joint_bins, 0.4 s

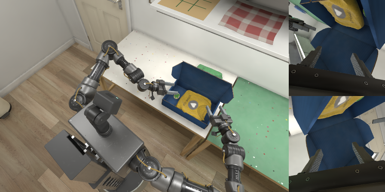R joints 91 75 -97 107 -6 17 -84, 607 -325 159, 64 75 -18, -73 66 18, 80. L joints 105 23 -112 123 -3 -48 -51, 556 -57 163, 67 -71 -23, 64 70 -32, 80. Torso joints 534. Base. Camera -6 -312 1060, 37 35 -86, 67 -74 -1

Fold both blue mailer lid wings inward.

141 126 132 116 101 148 146 192 146 139 126 130 107 157 174 192 128 128 128 128
